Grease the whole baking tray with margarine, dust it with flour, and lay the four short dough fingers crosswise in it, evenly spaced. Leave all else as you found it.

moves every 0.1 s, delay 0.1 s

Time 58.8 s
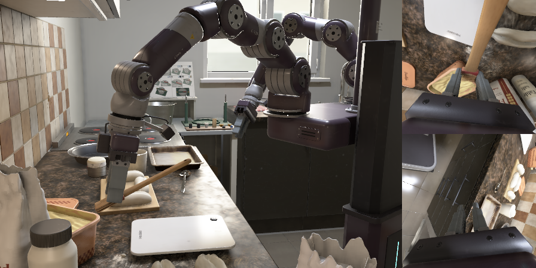C512 R537581612460578452450438440020e589478616 L450574431482598495524499403035e507483475

B468539456
B472534460
B475530465
B478525470
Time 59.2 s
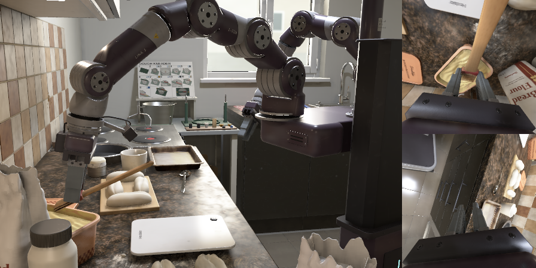C512 R541581602455578458443438446020e593478599 L433574432481598497512499401035e494483469

B482520476
B487515482
B491510488
B496505494
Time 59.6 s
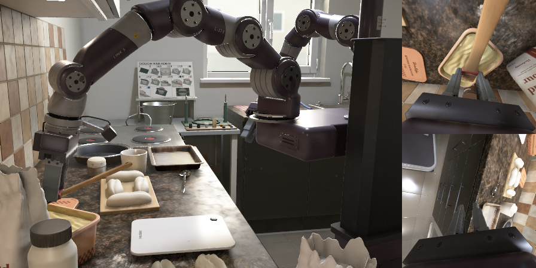C512 R542581597452578460440438450020e594478591 L425574433481598498507499400035e488483467

R501500502500500500500
hold
hold
hold
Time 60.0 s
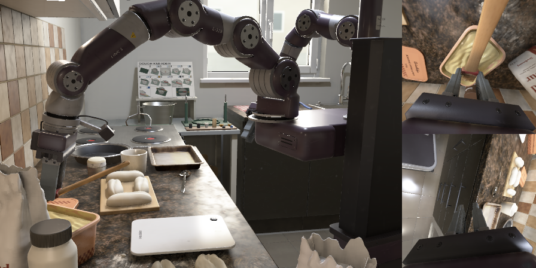C512 R542581597452578460440438450020e594478590 L424574434481598498506499400035e487483466

hold
L502511498501500500500
L502521498
L502521499501499500500
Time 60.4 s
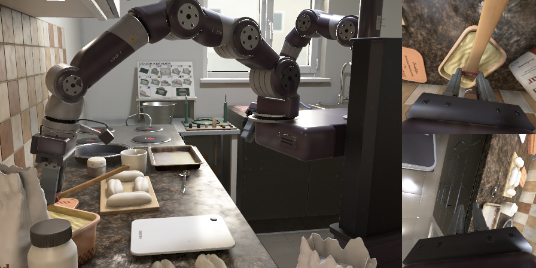C512 R542581597452578460440438450020e594478590 L424578433481598499506500400035e486487465

L501515499
L502508500
hold
hold
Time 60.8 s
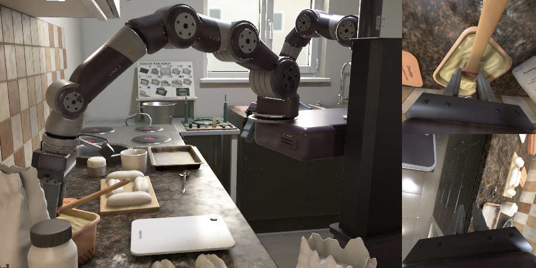C512 R542581597452578460440438450020e594478590 L424583433481598499507500400035e486489465

hold
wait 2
L501500500
L501502500
L502504500499500501500
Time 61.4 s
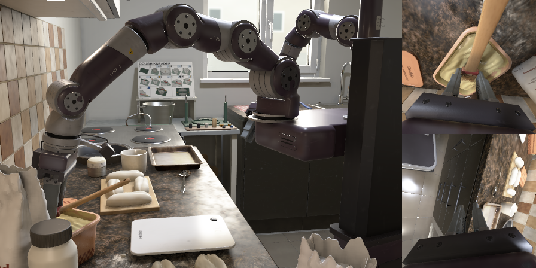C512 R542581597452578460440438450020e594478590 L424583433481598499507500400035e486490465

L502505501
L501504501
L501504500
L501498500
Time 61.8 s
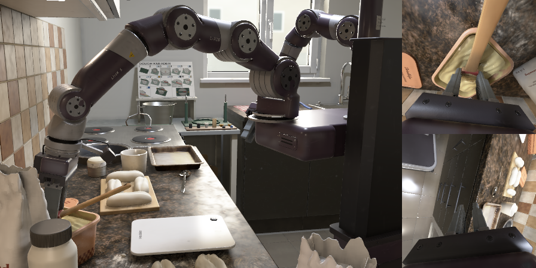C512 R542581597452578460440438450020e594478590 L425585433480598498507499400035e485491465

hold
hold
hold
hold
